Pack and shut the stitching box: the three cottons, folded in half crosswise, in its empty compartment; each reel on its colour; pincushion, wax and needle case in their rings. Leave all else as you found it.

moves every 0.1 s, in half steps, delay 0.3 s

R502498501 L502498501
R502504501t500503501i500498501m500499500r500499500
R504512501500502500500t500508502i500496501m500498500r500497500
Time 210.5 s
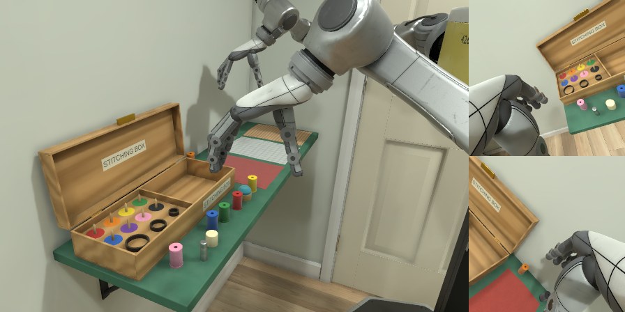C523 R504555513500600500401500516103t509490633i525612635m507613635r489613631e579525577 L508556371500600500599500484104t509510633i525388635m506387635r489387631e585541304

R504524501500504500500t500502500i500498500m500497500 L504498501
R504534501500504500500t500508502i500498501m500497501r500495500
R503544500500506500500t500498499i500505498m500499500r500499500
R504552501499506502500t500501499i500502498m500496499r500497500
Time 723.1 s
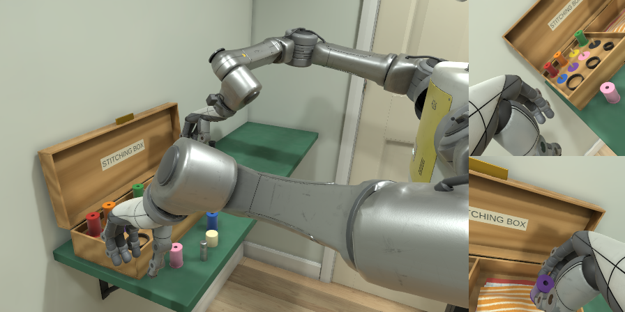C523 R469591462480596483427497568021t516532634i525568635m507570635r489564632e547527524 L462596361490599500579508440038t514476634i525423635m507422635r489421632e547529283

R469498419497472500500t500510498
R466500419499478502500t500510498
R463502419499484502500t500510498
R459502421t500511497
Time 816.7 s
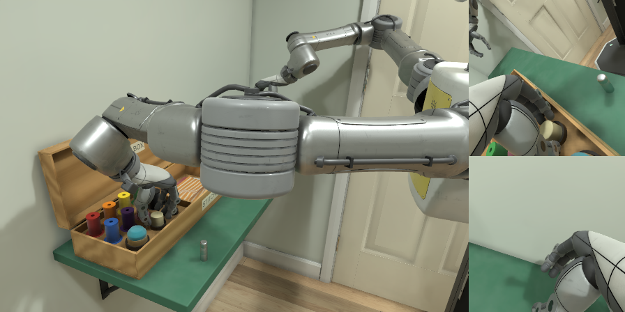C523 R523584551480598498424486564047t513519634i525582636m507582636r488583632e630516570 L457607411492599511432503427033t515474634i525425635m507424636r489426632e503533333

L501492498
L501482498
L503472500
L504464498
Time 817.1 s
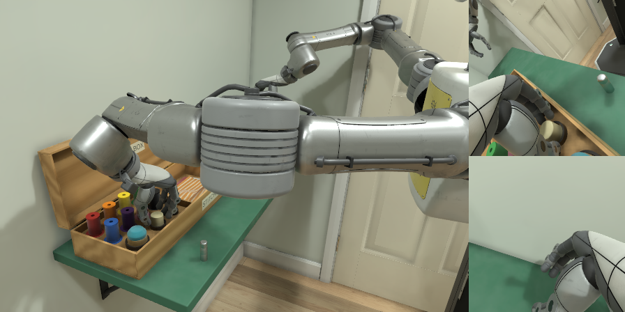C523 R523584551481598498424486564047t513519634i525582636m507582636r488583632e630516570 L457607411492599511432503427034t514474634i525424635m507424636r489424632e503533333

L502462497
L501474498
hold
hold
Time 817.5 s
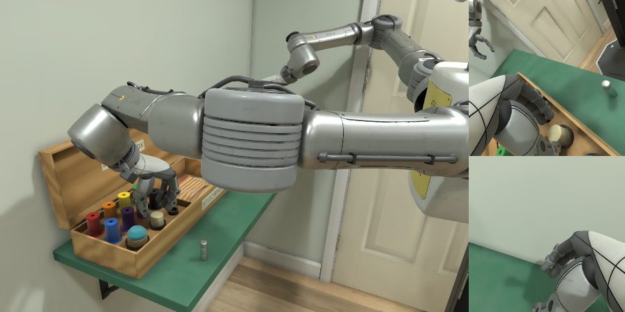C523 R523584551480598498424486564047t513519634i525582636m507582636r488583632e630516570 L457600411492599511432503427034t514474634i525424635m507424636r489424632e504530332

hold
hold
L511498496500498500500e501496498
L520496490500496500500m500501499e507488488
L532494484500494497500
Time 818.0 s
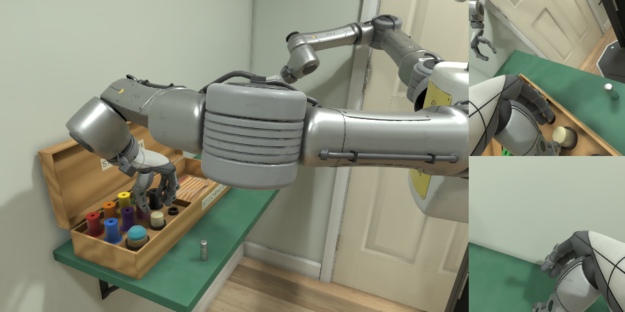C523 R523584551481598498424486564047t513519634i525582636m507582636r488583632e630516570 L457599411492599511432503427034t514474634i525424635m507424636r489424632e504530332

L541496479498494496500t500499500i500501500r500501500
L548498476498492496500
L553500473498490496500m500501500
L556504470498492496500t500496499i500501500e525486461
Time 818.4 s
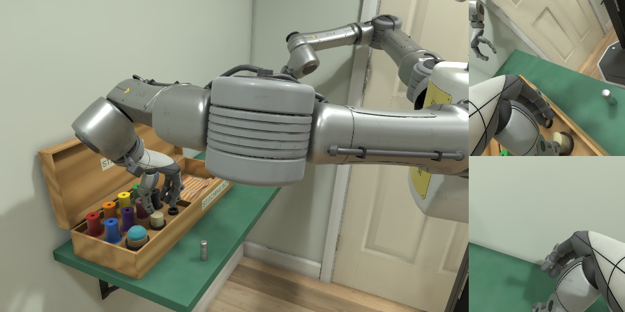C523 R523584551480598498424486564047t513519634i525582636m507582636r488583632e630516570 L462599409493599510434503425033t514474634i525424635m507425635r489424632e507527327

L554510468498494496500t501492499i500503500m500502500r500501500
L553512470498494496500t500499500i500499500m500499500
L550516470498494496500t499503500i500499500m500500501
L540518478498496499500i500499500
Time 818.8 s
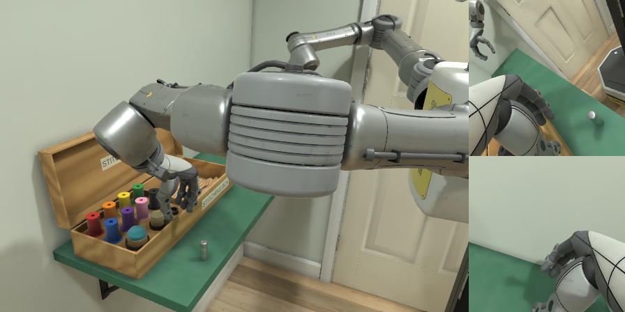C523 R523584551481598498424486564047t513519634i525582636m507582636r488583632e630516570 L473599403495600508439503421029t515471634i525426635m507426635r489425632e513524317

L529522485498498499500m500501500
L519522492i500501500
L511520496
L504522498
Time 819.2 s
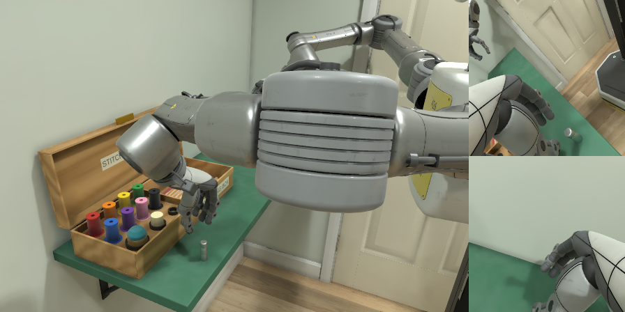C523 R523584551480598498424486564047t513519634i525582636m507582636r488583632e630516570 L482603398495600506442503419030t515472634i525426635m507426636r489426632e517524311

L502528497e491508508
L501530498
L500528500
L503526500
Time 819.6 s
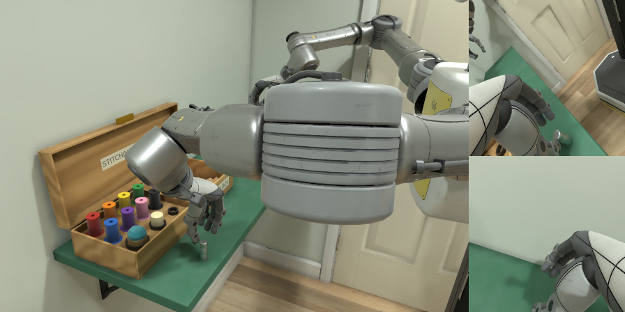C523 R523584551481598498424486564047t513519634i525582636m507582636r488583632e630516570 L484609397496600506442503418030t515473634i525426635m507426635r489426632e517526311

L503520500
L504514498
L501508498
hold
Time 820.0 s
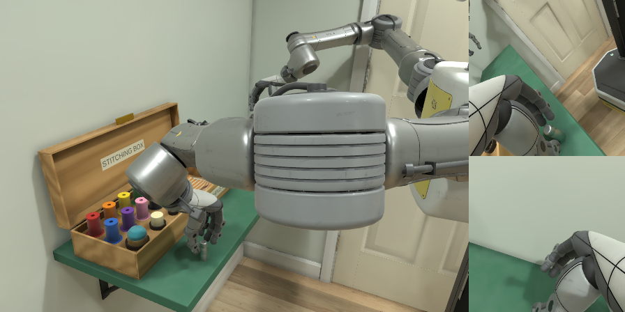C523 R523584551481598498424486564047t513519634i525582636m507582636r488583632e630515570 L484615397496600506442503418030t515473634i525426635m507426635r489426632e515529312

L501500498
hold
hold
Li500501500m500502500r500502500
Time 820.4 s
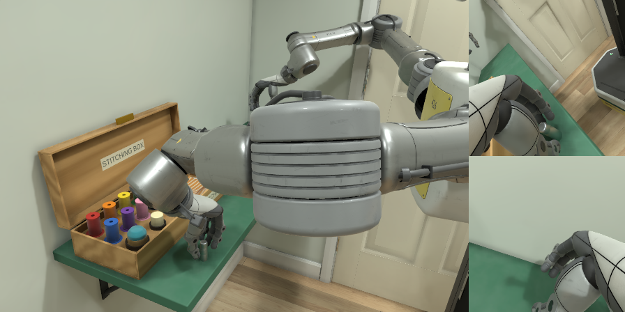C523 R523584551480598498424486564047t513519634i525582636m507582636r488583632e630515570 L484617397496600506442503418030t515473634i525426635m507427635r489426632e515529312

Li500500501m499500500r500503500
Lt500497500i500502500m500501500
Lt500500501i500501500m500501500
Lt500498501i500502500
Lt500497500i500504500m500501500
Lt500498500i500502500m500501500r500502500
hold
